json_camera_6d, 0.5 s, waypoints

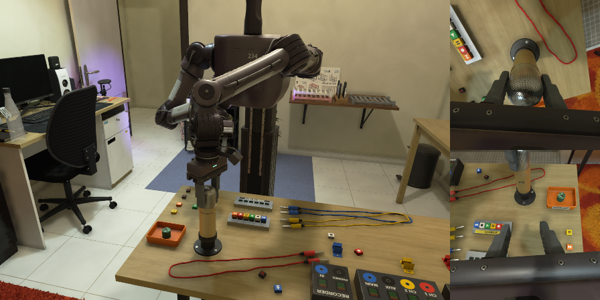R -34 18 1011, -6 92 -38, -100 -4 7, 44. L -47 133 842, -1 92 38, -63 29 -72, 48. Base. Camera 607, 1 -93 -38
{"right": {"position": [-0.034, 0.018, 1.011], "rotation": [-0.046, -0.384, -0.922, -0.997, -0.039, 0.066], "gripper": 0.044}, "left": {"position": [-0.047, 0.133, 0.842], "rotation": [0.779, 0.249, -0.576, -0.627, 0.288, -0.724], "gripper": 0.048}, "base": [0.000, 0.000, 0.000]}

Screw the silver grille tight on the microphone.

{"right": {"position": [-0.034, 0.018, 1.011], "rotation": [-0.045, -0.372, -0.927, -0.997, -0.043, 0.066], "gripper": 0.044}, "left": {"position": [-0.046, 0.134, 0.843], "rotation": [0.784, 0.243, -0.572, -0.621, 0.291, -0.728], "gripper": 0.062}, "base": [-0.001, 0.000, 0.000]}
